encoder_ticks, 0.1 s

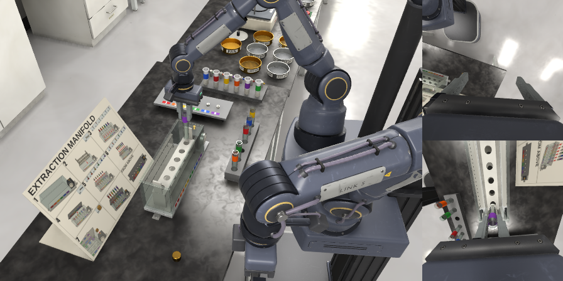R joints -15 38 -13 94 -15 52 119, 495 -183 215, -1 0 -100, 97 -26 -1, 18. L joints -9 -12 -32 95 -25 87 -23, 281 450 431, 0 0 -100, 0 100 0, 110. Torso joints 572. Base. Camera 334 807 1115, 5 -70 -71, -100 -8 0
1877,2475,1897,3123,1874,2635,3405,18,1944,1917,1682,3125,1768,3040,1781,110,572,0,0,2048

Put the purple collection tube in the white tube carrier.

1888,2504,1893,3132,1874,2595,3404,0,1944,1917,1682,3124,1769,3040,1781,110,572,0,0,2048
